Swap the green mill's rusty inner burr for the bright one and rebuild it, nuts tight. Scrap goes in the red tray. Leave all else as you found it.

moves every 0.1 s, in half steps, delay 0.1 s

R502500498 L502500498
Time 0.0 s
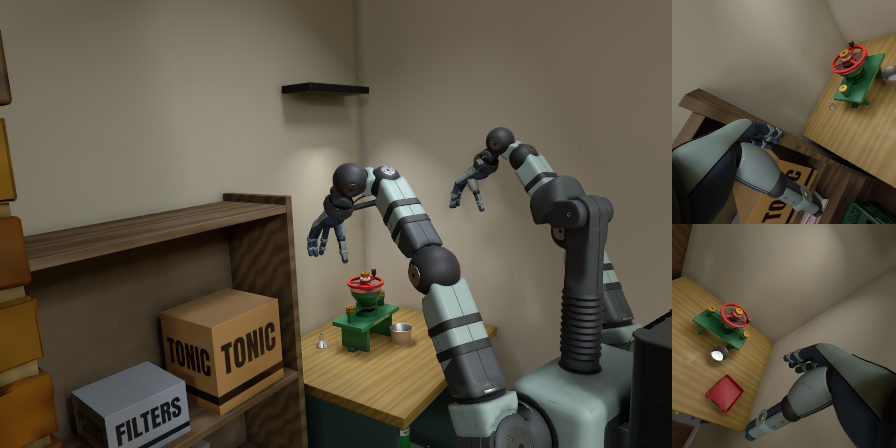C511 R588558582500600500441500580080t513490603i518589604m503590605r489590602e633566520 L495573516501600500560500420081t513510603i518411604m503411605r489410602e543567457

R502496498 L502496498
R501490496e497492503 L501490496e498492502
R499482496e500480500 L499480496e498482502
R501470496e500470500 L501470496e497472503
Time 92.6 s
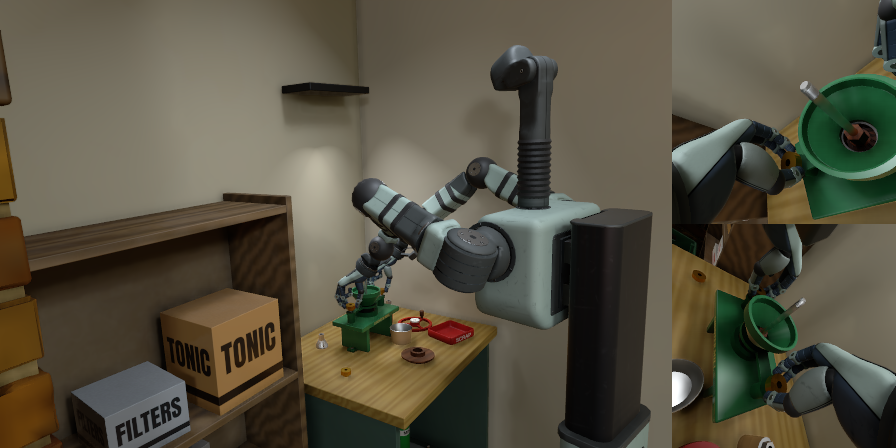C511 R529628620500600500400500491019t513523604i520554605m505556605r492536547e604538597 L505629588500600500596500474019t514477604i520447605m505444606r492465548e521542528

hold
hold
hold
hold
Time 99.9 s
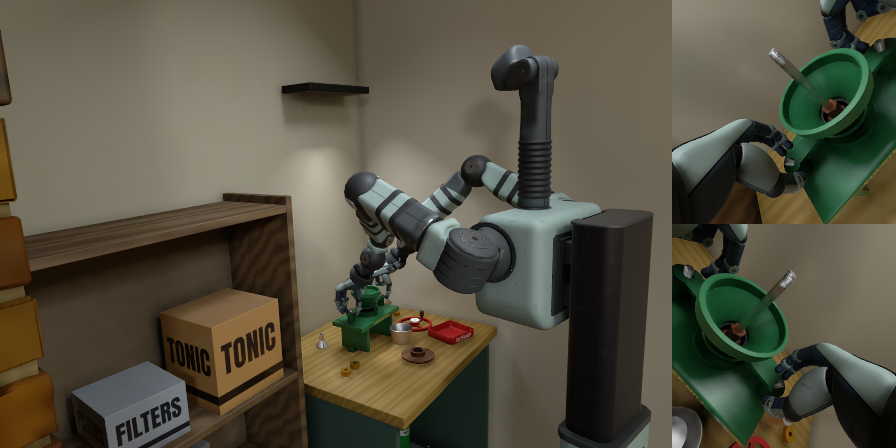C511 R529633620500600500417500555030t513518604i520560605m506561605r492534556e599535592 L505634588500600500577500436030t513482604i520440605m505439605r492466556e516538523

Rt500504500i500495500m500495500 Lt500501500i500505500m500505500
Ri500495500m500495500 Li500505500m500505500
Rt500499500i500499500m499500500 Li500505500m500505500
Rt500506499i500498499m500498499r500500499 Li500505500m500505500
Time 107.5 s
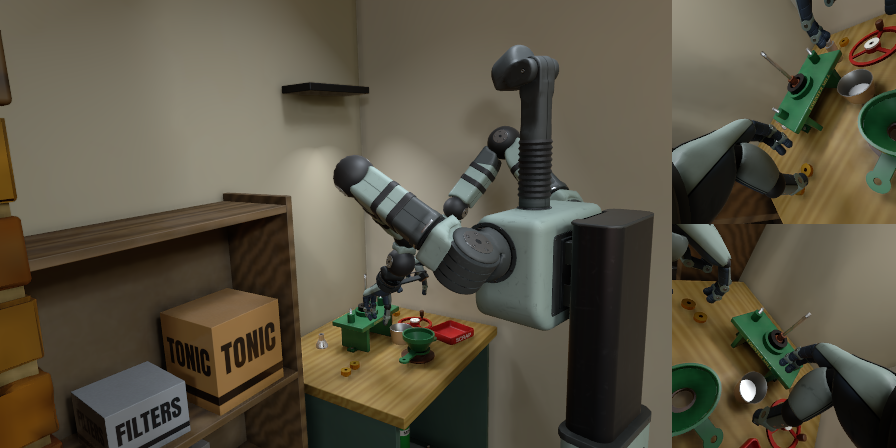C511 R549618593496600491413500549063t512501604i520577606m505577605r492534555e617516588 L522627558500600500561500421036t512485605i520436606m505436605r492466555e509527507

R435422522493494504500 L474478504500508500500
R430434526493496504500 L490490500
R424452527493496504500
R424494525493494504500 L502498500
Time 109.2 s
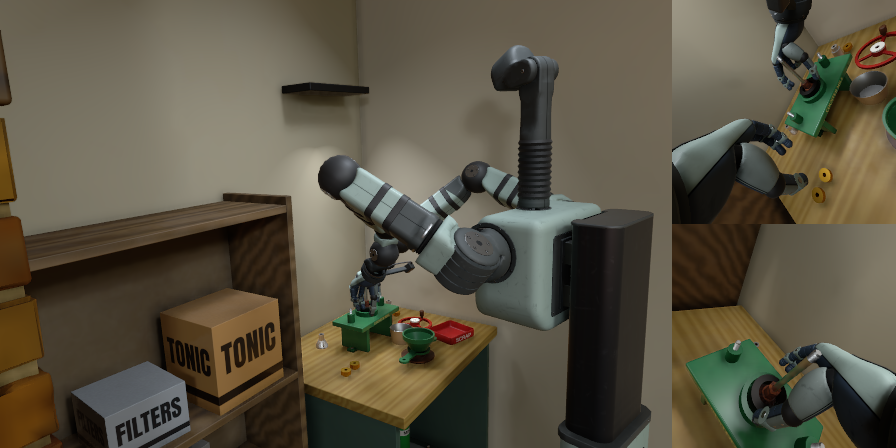C511 R516629604489596474407500538063t512501604i520577606m505577605r492534555e600540595 L515622559500600500556500417036t512485605i520436606m505436605r492466555e503527496

R504498501
L504500499
hold
L502498500
hold
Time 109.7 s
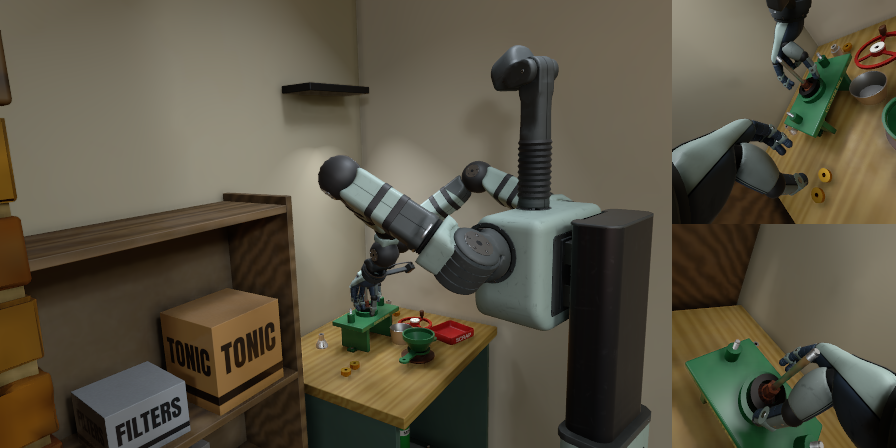C511 R517629604489596474407500538063t512501604i520577606m505577605r492534555e600540595 L515622559500600500556500417036t512485605i520436606m505436605r492466555e503527496

L502498500
Lt500503501i499496501m500504499
Lt500510501i497488501m499517489
Lt500519500i495480500m499523476
Lt500522498i493480497m500522463
Li495486497m501512472
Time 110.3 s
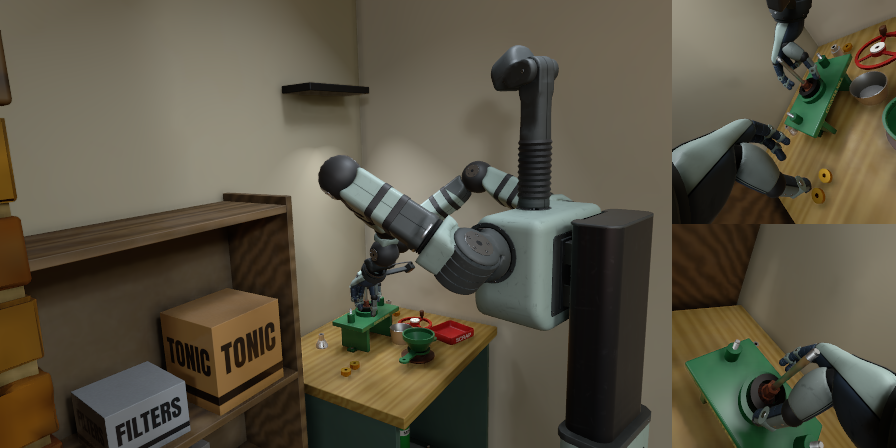C511 R517629604489596474407500538063t512501604i520577606m505577605r492534555e600540595 L515622559500600500556500417043t512494606i518425607m504452594r492466555e503527496

Lt500509498i498494498m501504484
Li499497499m501502494
Lm500500495
R502500498
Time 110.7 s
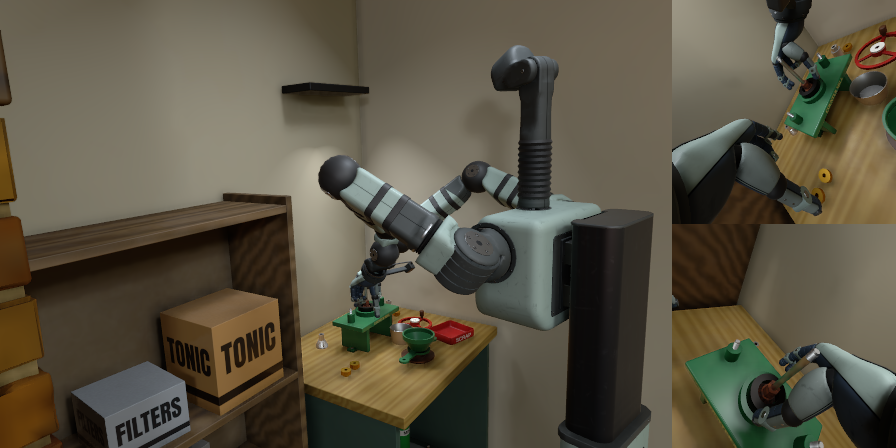C511 R517629604489596474407500538063t512501604i520577606m505577605r492534555e600540595 L515622559500600500556500417060t512510603i513411604m505464566r492466555e503527496

R502510498
R502522500
R504528499
R504524499
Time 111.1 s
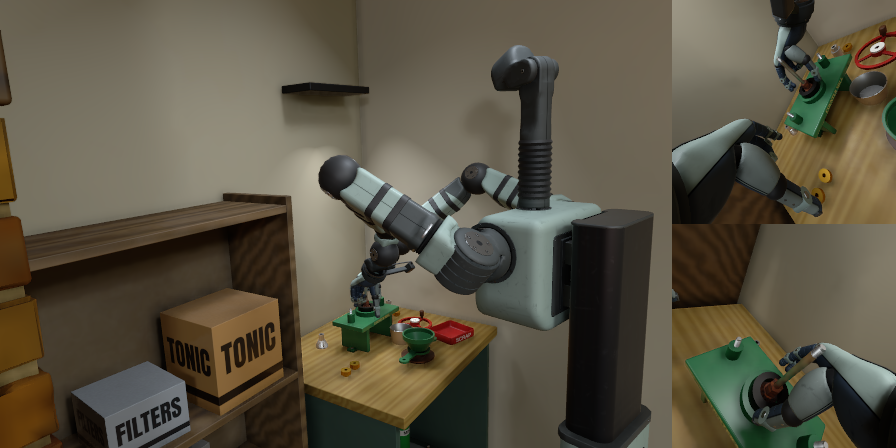C511 R517631604489596474407500538063t512501604i520577606m505577605r492534555e600542595 L515622559500600500556500417060t512510603i513411604m505463562r492466555e503527496

R502514500
hold
hold
hold
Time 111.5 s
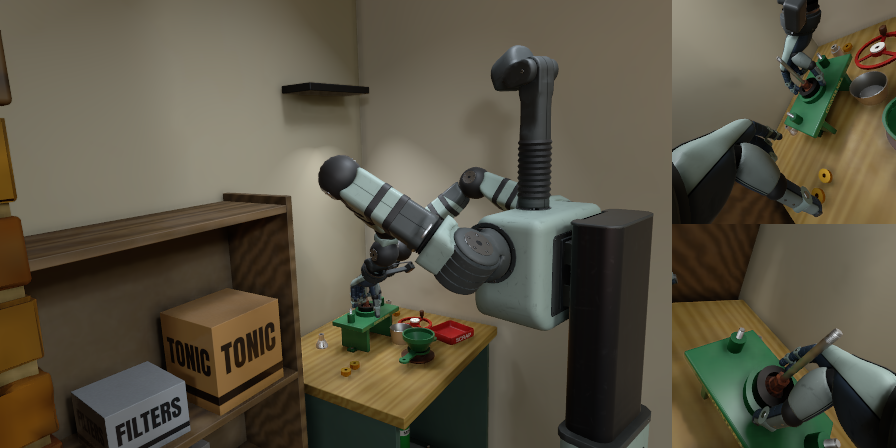C511 R517635604489596474407500537063t512501604i520577606m505577605r492534555e599544596 L515622559500600500556500417060t512510603i513411604m505463562r492466555e503527496

Rt500505500i500498500m500497500 Lt501492501i500503501
Rt500506500i500497500m500495500 Lt501489501i500507501
Rt500506500 Lt500487501i500510501
Rt500505500i500497500m500501500 Lt500488500i500510500
R503500497t500505500i500497500m500502500 Lt500488500i500510500
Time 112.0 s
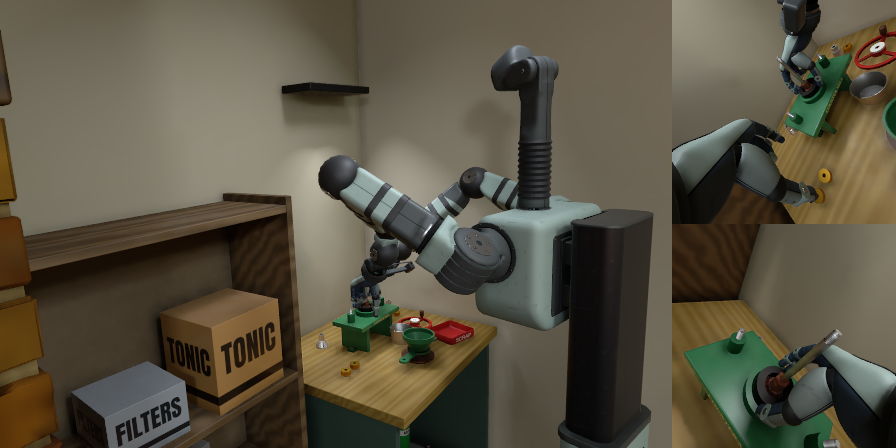C511 R517635604489596474407500538054t513507604i520574606m505574605r492534555e599544596 L515622559500600500556500417044t513499605i513420605m505463562r492466555e503527496

Rt500501500i500497500 Lt500488500i500510500
Rt500499500i500497500 Lt500493500i500511500
Ri500496500 Lt500496500i500511500
Li500505500
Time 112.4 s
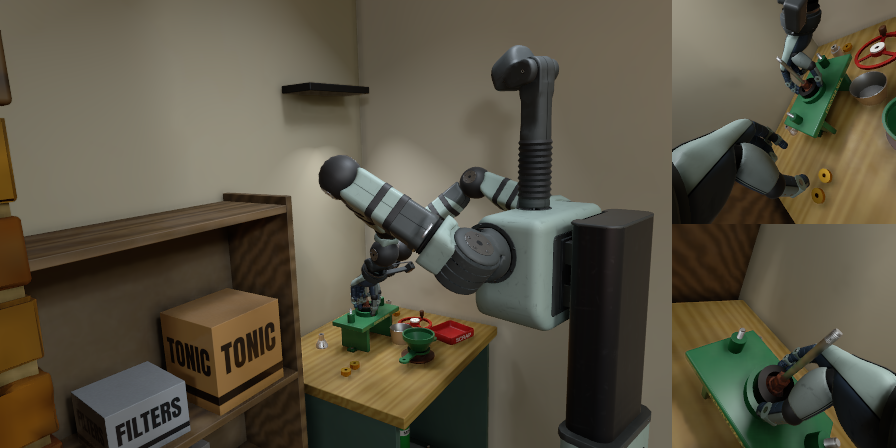C511 R517635604489596474407500538052t513508604i520571606m505576605r492534555e599544596 L515622559500600500556500417026t513487605i513433605m505463562r492466555e503527496

Ri500496500 Lt500498500i500504500
Rt500508500i500498500m500496500 Lt500497500
Rt501517498i500494499m500492499r500500498 Lt500496499i500505499
Rt502524497i499491499m500489499 Lt499500500i500501500
Rt502520497i499489499r500500497 Lt500497500i500503500
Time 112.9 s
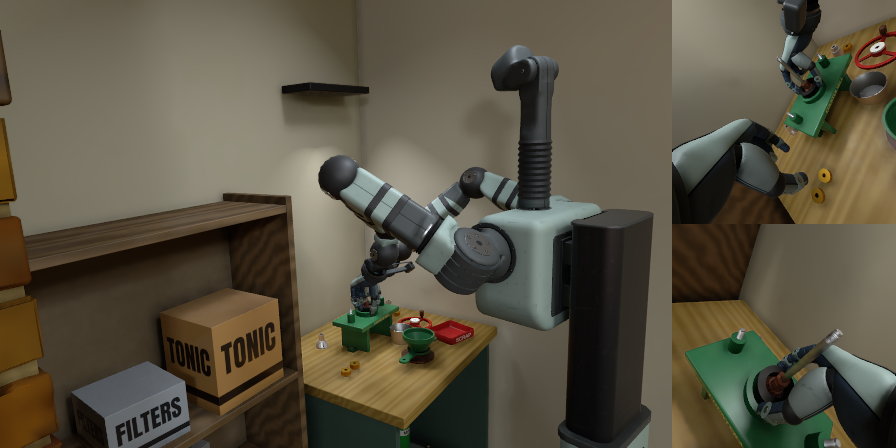C511 R517635604489596474407500538049t512510604i520569606m505574605r492534555e599544596 L515622559500600500556500417020t513484604i513438605m505463562r492466555e503527496

Rt502522496i499487498m500488498 Lt501489498i501510498m500500498r500500498
Rt501521496m500487498r500500498 Lt500499500i500499500m500500501r500500501
R502494500r500500498 Lm500500501r500500501
R502484500r500500498 Lt499506501r500500501
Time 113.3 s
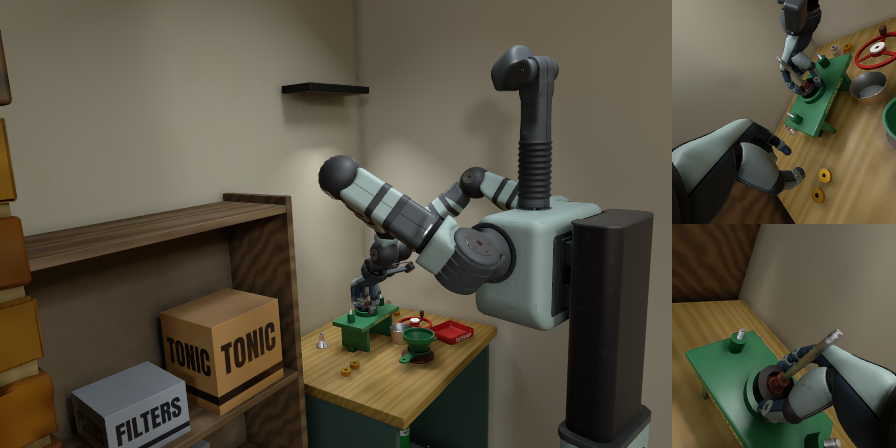C511 R517635604489596474407500538047t513511604i520568605m505574605r492534552e599544596 L515622559500600500556500417010t513477603i514445604m505464561r492466554e503527496

R502468500
R502448500t502521496m500490498r500500498
R502436498 L504492501
R502428498 L502480510502502498500
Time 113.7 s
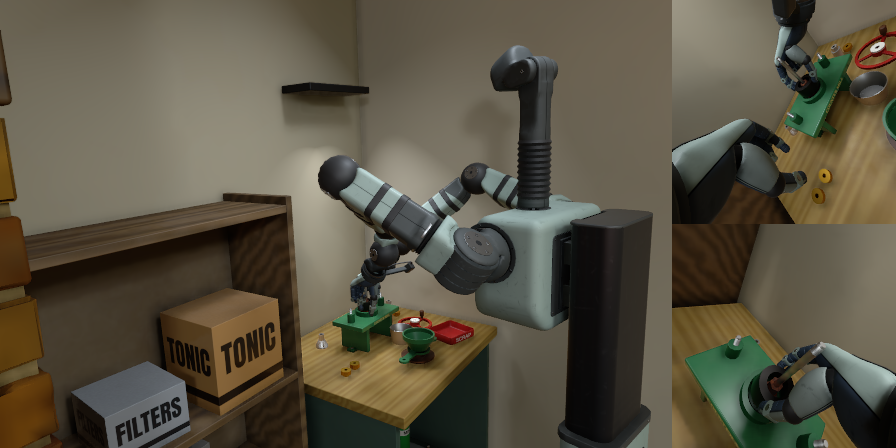C511 R517629604489596474407500538045t512511604i520568605m505570605r492534550e600540595 L515622559500600500556500417019t512483604i513438605m505464563r492466556e503527496

R502424500t503522496m500493499r500501498 L501462524503502495500
R502422500 L503440542505502493500
R502420500 L504426556505504493500
R504422499 L505422562505504493500
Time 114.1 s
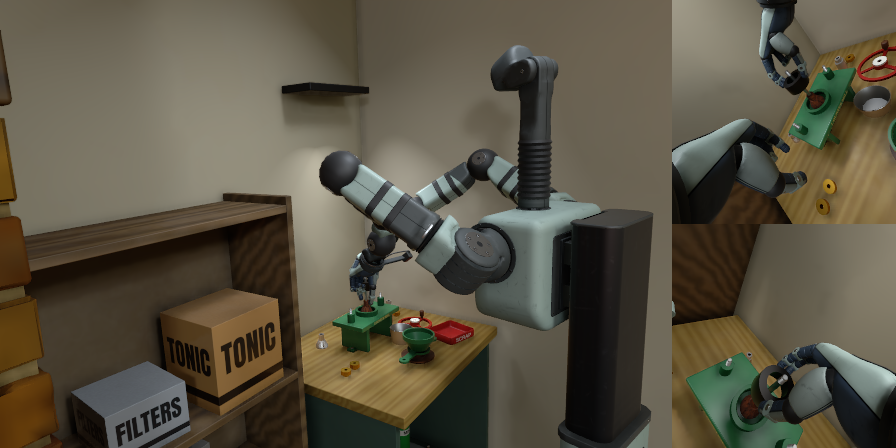C511 R517613604489596474407500537045t512511605i520568605m505570605r492535548e604530592 L515614565503600502555500417019t512483604i513438605m505464563r492466555e504524494

R509430514500506500500r500501499e519474494 L505424569505504493500
R517444541500518500500e521482502 L504428575506504490500
R524466564500528500500e518494506 L503446581506504490500
R530490579500532500500 L503466589506504490500
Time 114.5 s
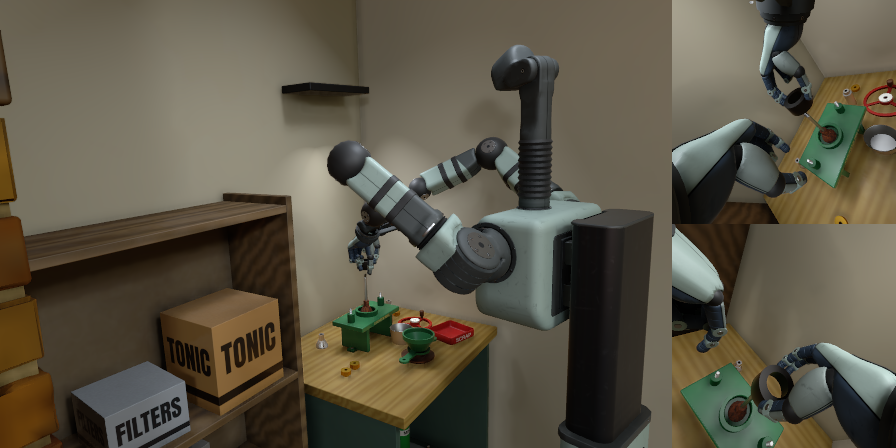C511 R518598608488596475410500543045t512511605i520568605m506570605r492535547e609523590 L516597580510599505552500415019t512483604i513438605m505464563r492466555e509519496

R531506585500532500500 L503500587506504490500
R533516585500530500500 L502546573507504492500
R532518579502528500500 L501578551507504492500
R528520574502528500500 L501592531506504490500
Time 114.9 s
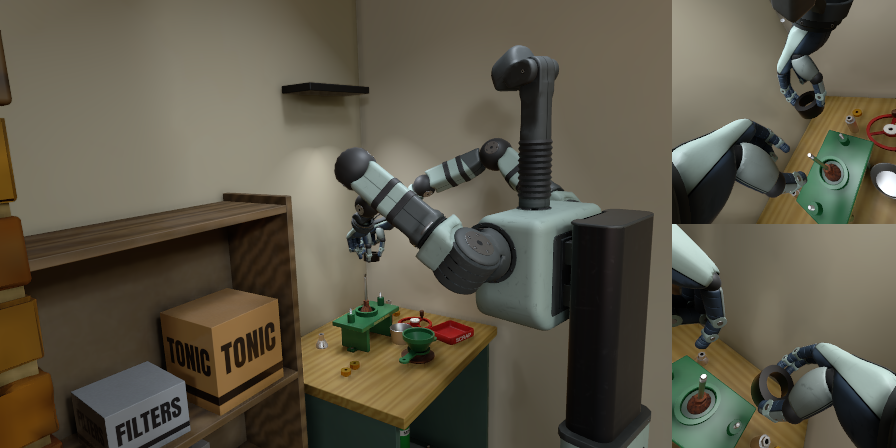C511 R525599627482596478422500563045t512511605i520568605m506570605r492536547e613525593 L517598599517598509550499413019t512483604i513438605m505464563r492466555e511525507

R523514556502524500500 L501594514507504492500e473572526
R516510535500516500500 L501590504507504492500
R508504517500508500500 L500574500505502493500
L500554498503502495500
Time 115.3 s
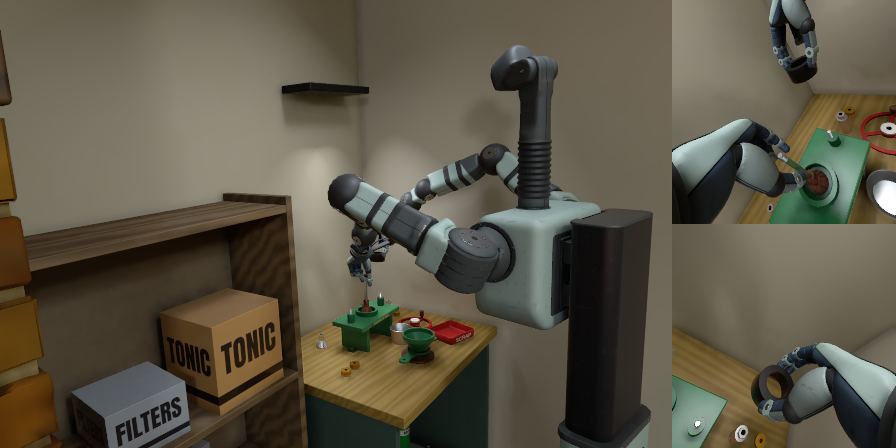C511 R529603640479596482435500576045t512511605i520568605m506570605r492536547e613528596 L517619604523597512547500412019t512483604i513438605m505464563r492466555e506539514

R503498497 L502532498503502497500
L501514496
hold
L502498498
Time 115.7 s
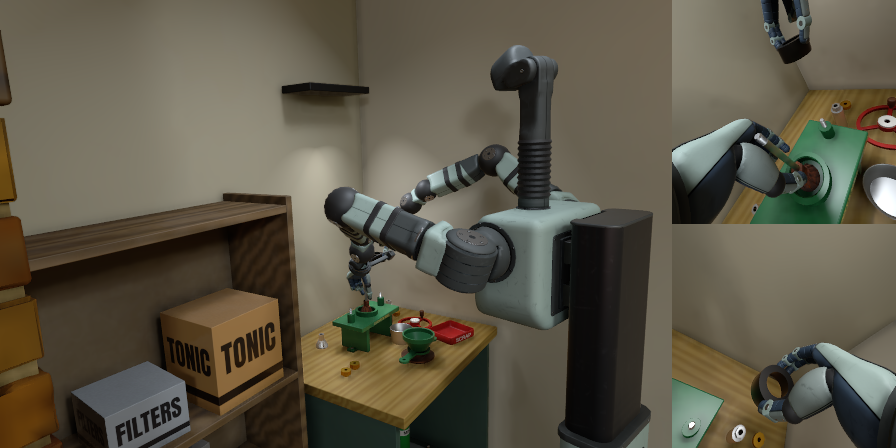C511 R530604641479596482435500576045t512511605i520568605m506570605r492536547e613529596 L517627604526596514546500411019t512483604i513438605m505464563r492466555e504545514

hold
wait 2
R499496496 L501496496
hold
Rt504522495i498487498r500501500
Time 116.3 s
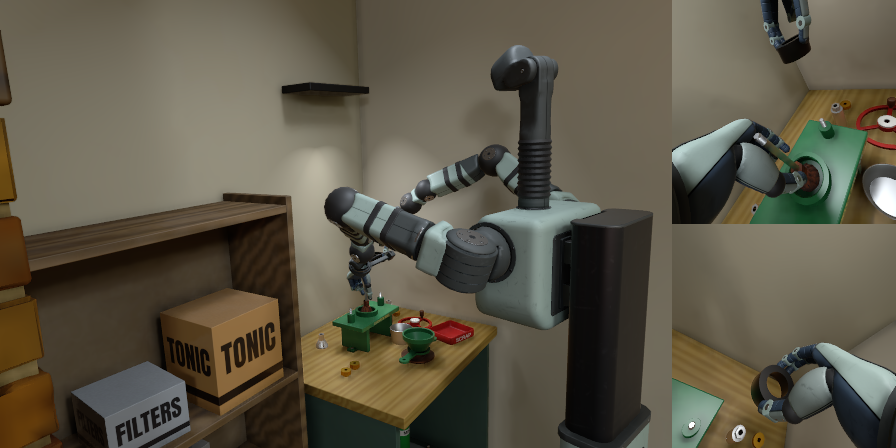C511 R530603641479596482435500576045t512511605i520568605m506570605r492536547e613529596 L517627604526596514546500411019t512483604i513438605m505464563r492466555e504545514

R501498496
hold
L500500498
L499510496
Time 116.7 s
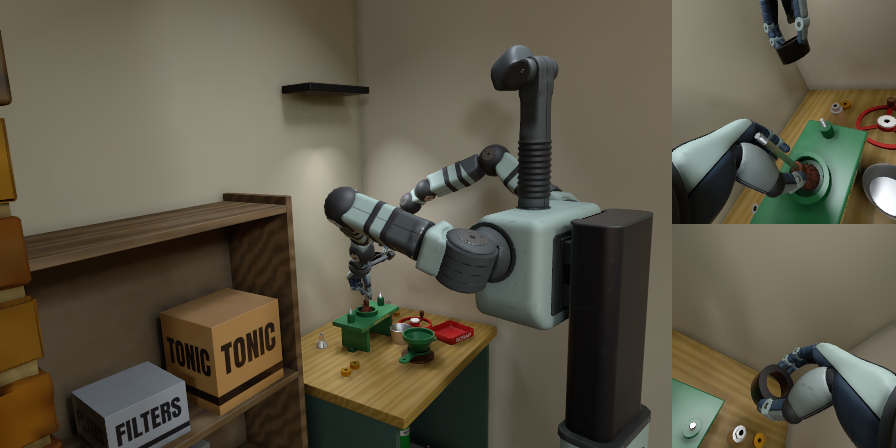C511 R529604641479596482435500576045t514512604i520569605m505570605r492537547e613529596 L517627604526596514546500411019t512483604i513438605m505464563r492466555e504545514

Rt501521496 L501520496
L501524496500502500500
L499522496
L499512496
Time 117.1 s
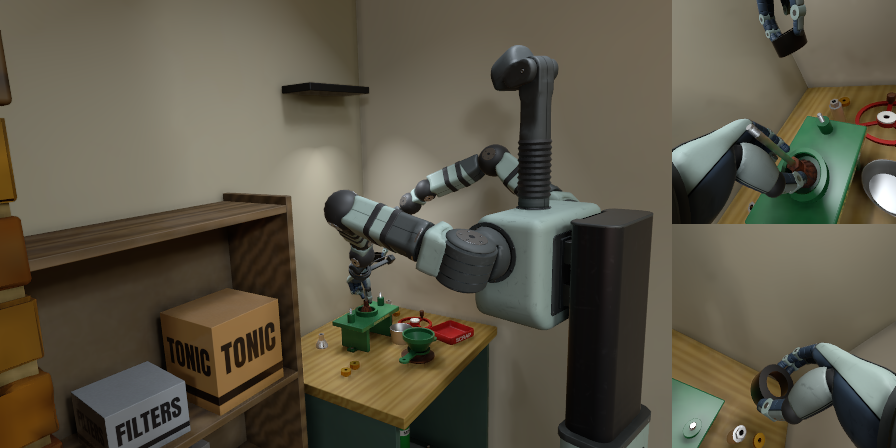C511 R529604641479596482435500576045t514512604i520569605m505570605r492537547e613529596 L517631604526596513546500411019t512483604i513438605m505464563r492466555e504547515

hold
hold
Rt500521496 Lt500497500i499501500
Lt500494500i499504500
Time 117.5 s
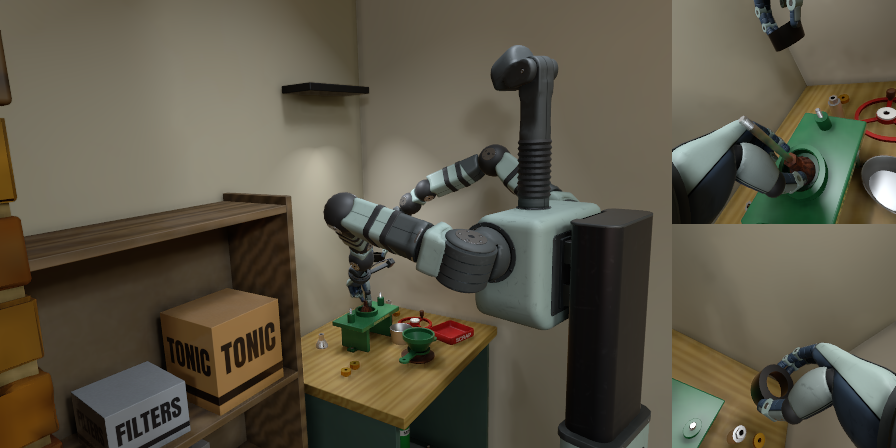C511 R529604641479596482435500576045t514512604i520569605m505570605r492537547e613529596 L516632604526596513545500411019t512483604i513438605m505464563r492466555e504548515

Li500504500
Lt500495500i500504500
Lt500496500i500504500
Lt500496500i500504500
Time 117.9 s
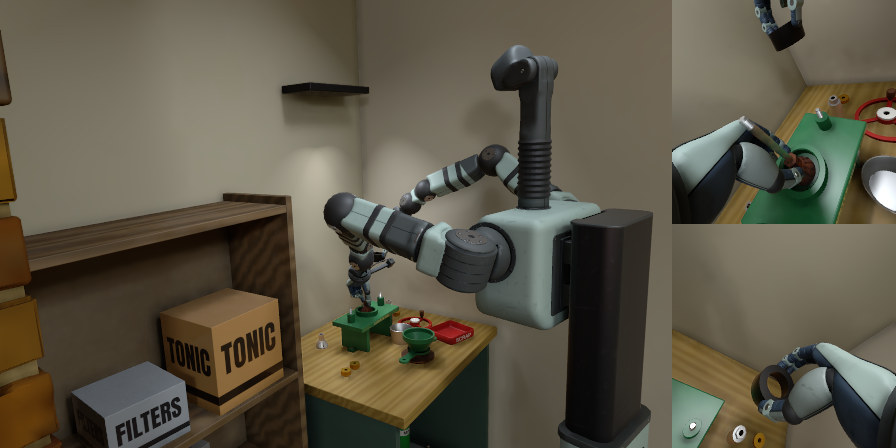C511 R529604641479596482435500576045t512512604i520569605m505570605r492537547e613529596 L516632604526596513545500411011t513477604i513442605m505464563r492466555e504548515

Lt500496500i500504500
Lt500496500i500504500
Lt500501500i500504500
Li500505500
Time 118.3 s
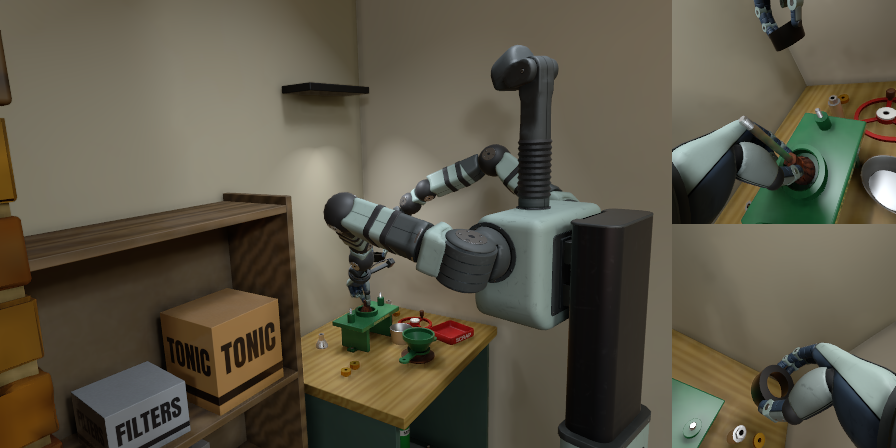C511 R529603641479596482435500576045t512512604i520569605m505570605r492537547e613529596 L516632603526596513545500411006t513474605i513447605m505464563r492466555e504548515

Li501505500
L502500498t501491498i501506498m500500499
Lt502478492i503518492m500500498r500500498
Lt504467485i506528484m500500497
Lt504466483i506530482r500500497
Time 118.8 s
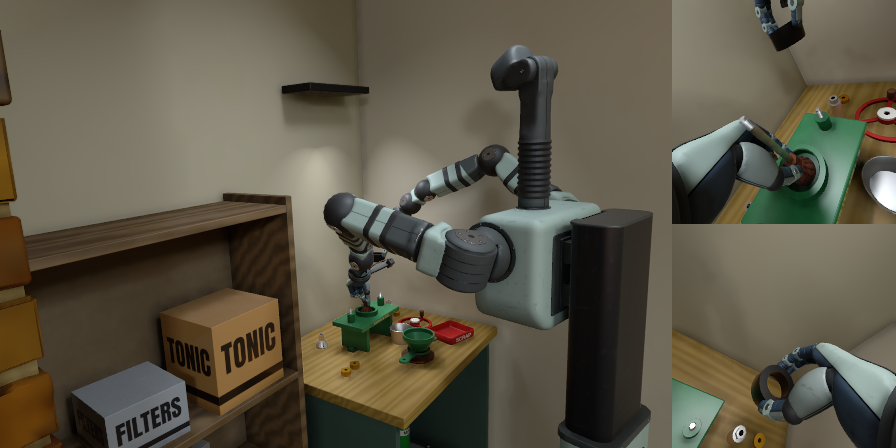C511 R529604641479596482435500576045t512512604i520569605m505570605r492537547e613529596 L516633604526596513545500411004t513474604i513450605m505463562r492466555e504548515

Lm500500497
Lr500500498
Lm500500497r500500498
L502496498i506530482r500500498
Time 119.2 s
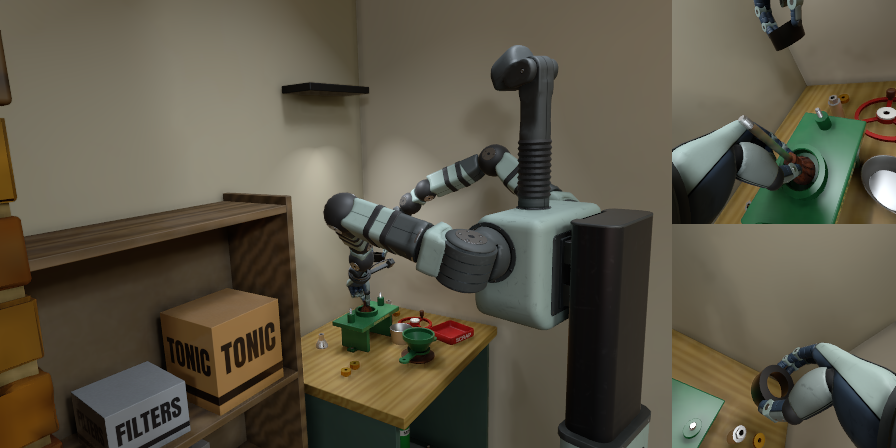C511 R529603641479596482435500576045t512512604i520569605m505570605r492537547e613529596 L516633604526596513545500411003t512472604i514450605m505463558r492466552e504548515

L502488498
L502480498t505468483m500500497r500500498
L500468498
L500460498
